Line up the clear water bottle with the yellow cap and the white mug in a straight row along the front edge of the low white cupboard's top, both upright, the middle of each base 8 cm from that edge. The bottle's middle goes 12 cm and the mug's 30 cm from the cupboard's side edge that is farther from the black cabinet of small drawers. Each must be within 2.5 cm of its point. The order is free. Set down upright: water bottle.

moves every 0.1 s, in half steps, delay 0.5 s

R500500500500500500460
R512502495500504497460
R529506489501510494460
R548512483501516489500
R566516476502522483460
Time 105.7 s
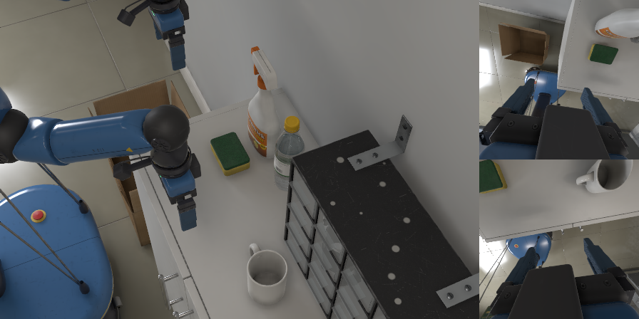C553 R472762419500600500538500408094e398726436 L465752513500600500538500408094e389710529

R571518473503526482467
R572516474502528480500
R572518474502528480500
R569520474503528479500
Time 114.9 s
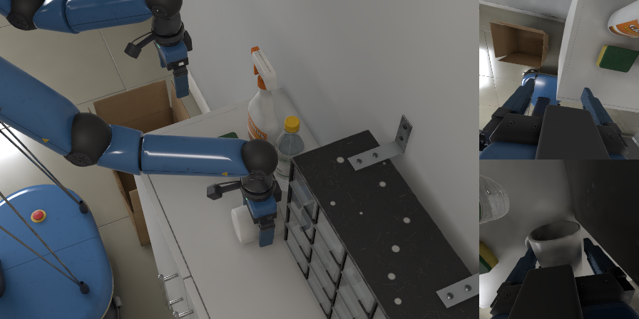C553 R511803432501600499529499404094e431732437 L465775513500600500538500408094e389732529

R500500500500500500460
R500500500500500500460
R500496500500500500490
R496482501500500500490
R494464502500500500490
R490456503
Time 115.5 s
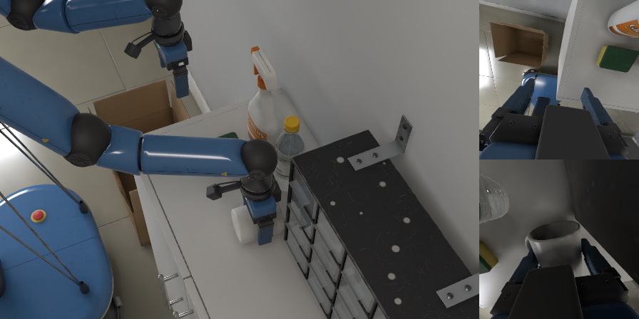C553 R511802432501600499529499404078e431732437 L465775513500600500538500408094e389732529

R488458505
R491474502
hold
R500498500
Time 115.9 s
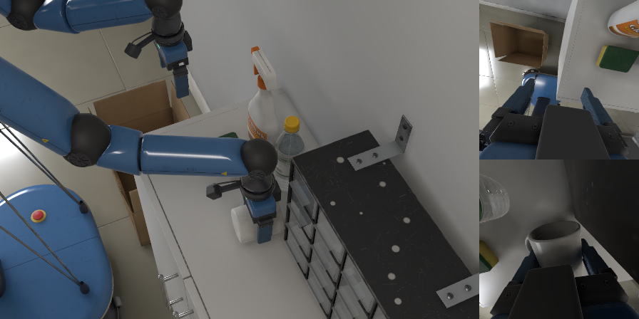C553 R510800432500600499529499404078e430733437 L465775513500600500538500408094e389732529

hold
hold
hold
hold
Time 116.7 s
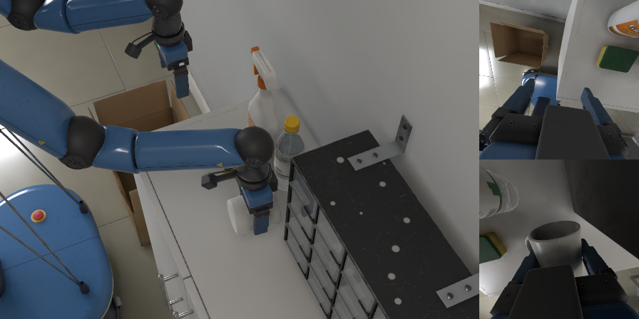C553 R508794433500600499529499404078e428734438 L465775513500600500538500408094e389732529

R481484502514496470500
R475486505514496467500
R478490505514496467500
R478492505514496467500
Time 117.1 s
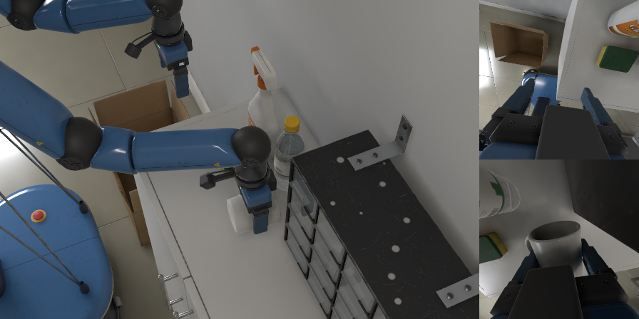C553 R508793433506600501530499405078e425737438 L465775513500600500538500408094e389732529

R481494505513496466500
R481496505513496466500
R480494504514496467500
R480494504514496467500
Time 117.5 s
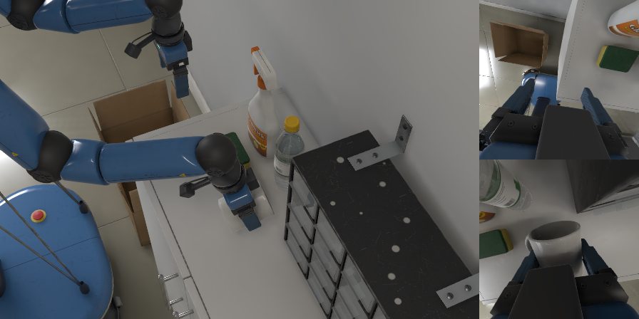C553 R504790434530595512533502406078e408745437 L465775513500600500538500408094e389732529

R480496504515498464500
R480496504515498464500
R480496504514496467500
R481496505514494467500
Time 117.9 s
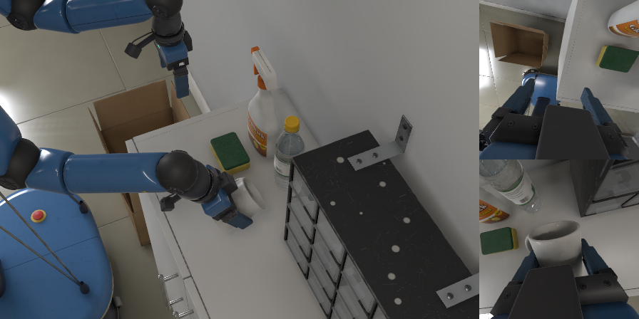C553 R499789435554580525537504407078e392750437 L465775513500600500538500408094e389732529

R478498505514496467500
R477500503515496464500
R477500503515496464500
R480502504514496467500
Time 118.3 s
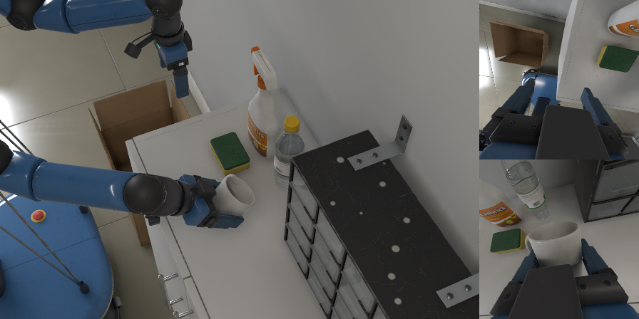C553 R496788436570563533540504408078e378752440 L465775513500600500538500408094e389732529

R480506504514496467500
R481510502515496464500
R484512503514496467500
R490514500513498471500
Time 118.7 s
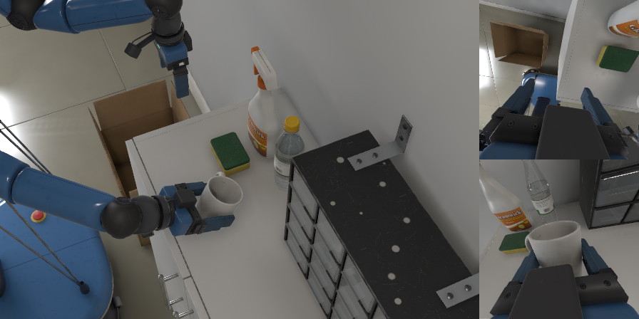C553 R491789437582539541544503410078e370751443 L465775513500600500538500408094e389732529

R494518502509498477500
R497522500506498485500
R499524498
R500514500
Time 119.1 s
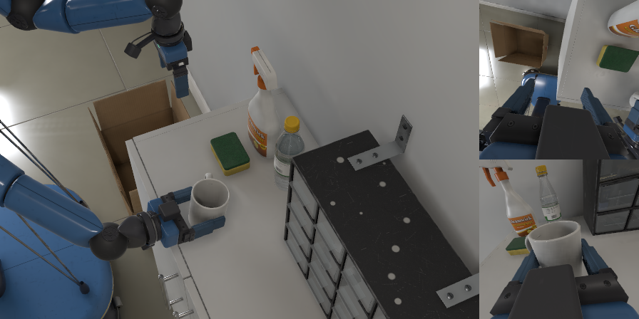C553 R487792437588510547547501412078e370752443 L465775513500600500538500408094e389732529

hold
hold
hold
R498504501500500500516
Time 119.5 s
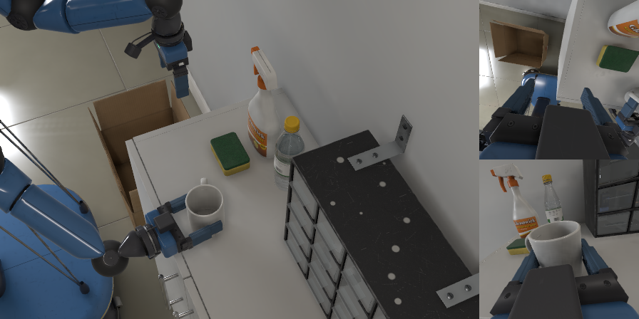C553 R487796437588499548548500412078e376752440 L465775513500600500538500408094e389732529

hold
hold
hold
hold
R500498500
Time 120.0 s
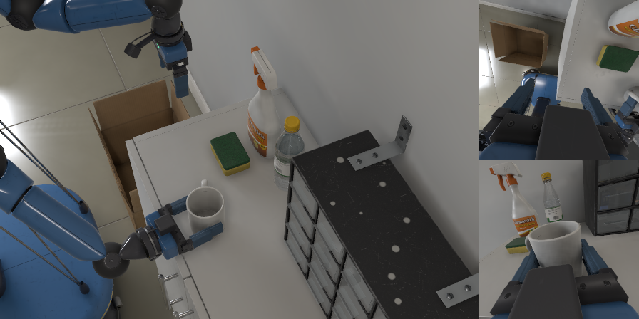C553 R487796437588499548548500412078e377752440 L465775513500600500538500408094e389732529

hold
hold
hold
R484500493 L495500512
R466500481 L489500527
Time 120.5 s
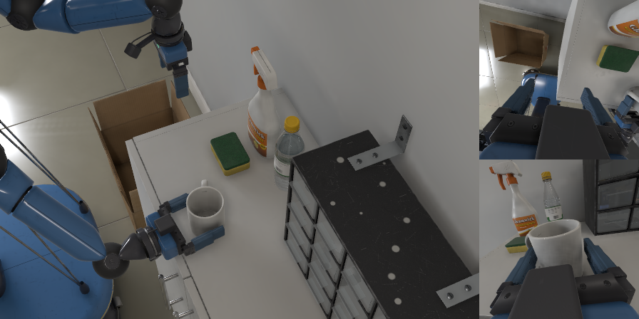C553 R486797437588500548548500412094e377752440 L465775513500600500538500408094e389732529

R453498474498500501500 L483500540
R450494474 L480498545
R462476479498494501500 L482500538
R481456487497488505500 L487500529
R509436498495484509500 L494500515
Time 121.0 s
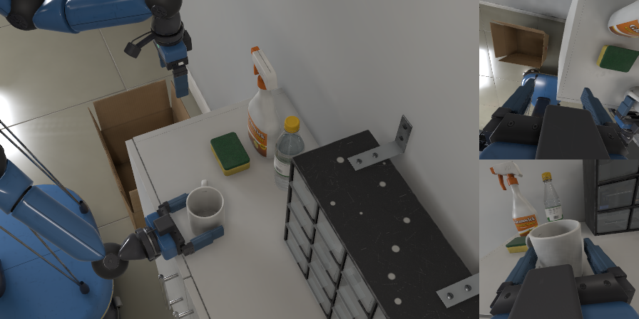C553 R484797436588500548548500412094e375752441 L465775515500600500538500408094e388733530

R529420507493484511470
R544416516492486509500
R552420522490488510500
R557424528490492510500
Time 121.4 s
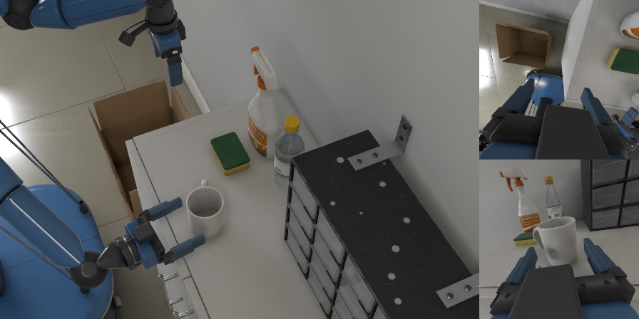C553 R475793431586502550550500414094e370751445 L461775523500600500538500408094e384736534

R561428530490494510500
R565434535492496512500
R569438536490498513500 L500500500
R573446541492500512500
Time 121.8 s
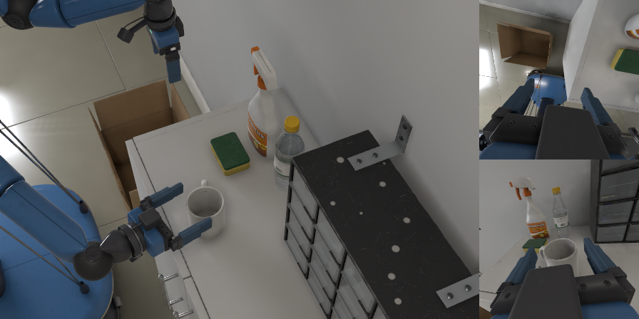C553 R482777433580512559560499420094e372752443 L461775524500600500538500408094e384736534

R574454545492502512500
R575462547490504510500
R572472547492504509500
R559488540495502507500
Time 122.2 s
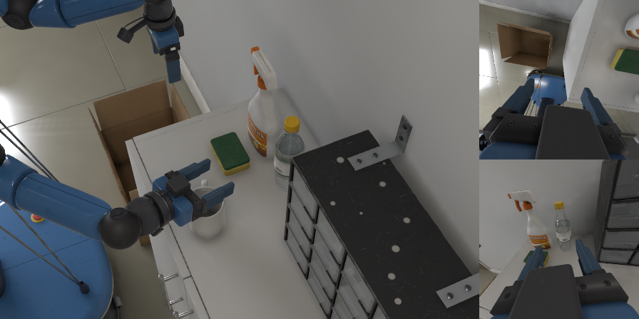C553 R496761440576523561563499422064e381751438 L460775524500600500538500408094e384736534

R540498529497502505500
R519502513
R504500502
hold
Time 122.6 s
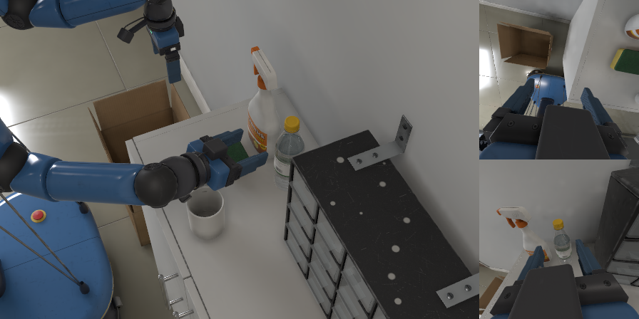C553 R513752450574534558562499421064e395749436 L461775524500600500538500408094e384736534

hold
hold
hold
R514508514
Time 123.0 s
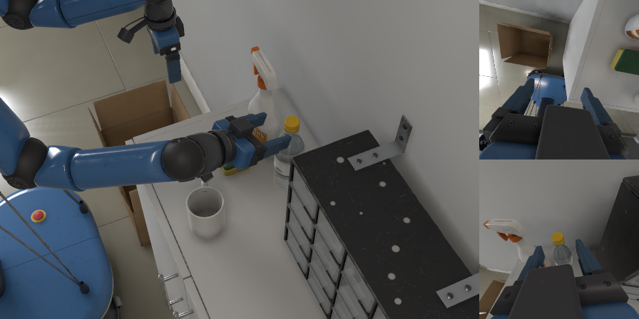C553 R520751456574538556561500421064e400748436 L461775524500600500538500408094e384736534

R531516529
R545524538
R553526542
R544522534
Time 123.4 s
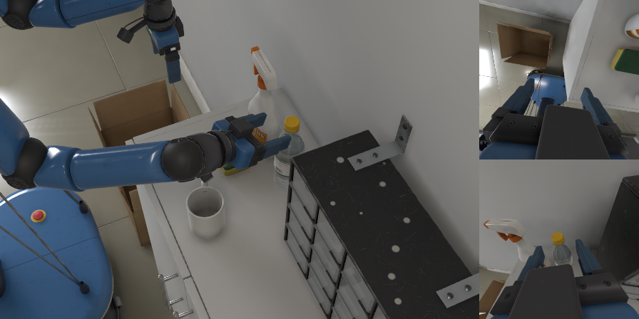C553 R520751456574538556561500421064e400748436 L460775524500600500538500408094e384736534

R530516524
R515508511
hold
hold
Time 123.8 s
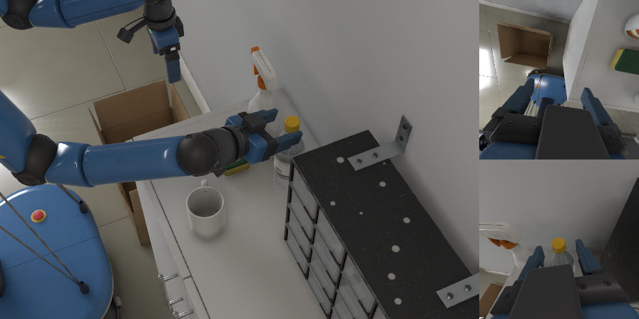C553 R531757464573537557561500421064e407746438 L461775524500600500538500408094e384736534

R499498498500500500460
R500500500500500500460
R500500500500500500460
hold
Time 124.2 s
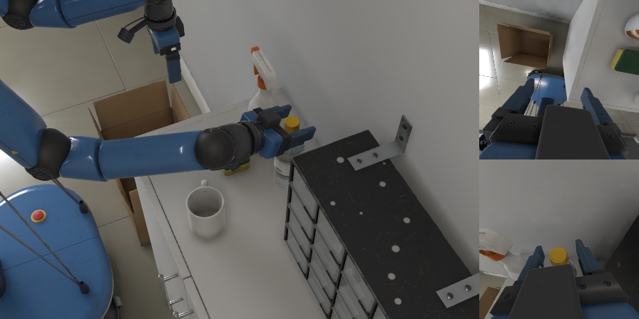C553 R534758467574537556561500421064e411744439 L461775524500600500538500408094e384736534

hold
R500498500500500500460
R500498500500500500463
hold
R500496500
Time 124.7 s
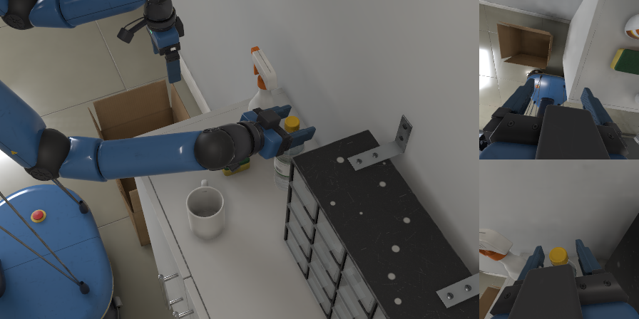C553 R533758467574537556561500421059e411744439 L461775524500600500538500408094e384736534

R500480500
R500462500
R498454501
R497458500
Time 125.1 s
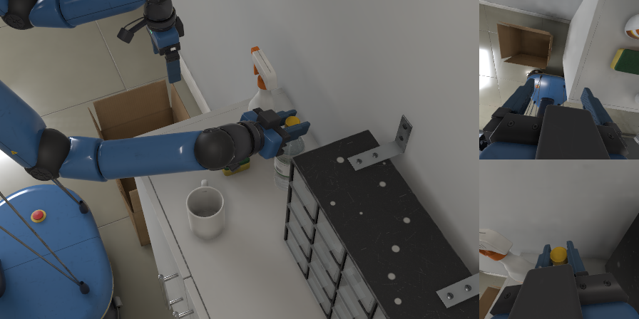C553 R533758467574538556561500421031e411744439 L461775524500600500538500408094e384736534

R497474500
hold
hold
hold
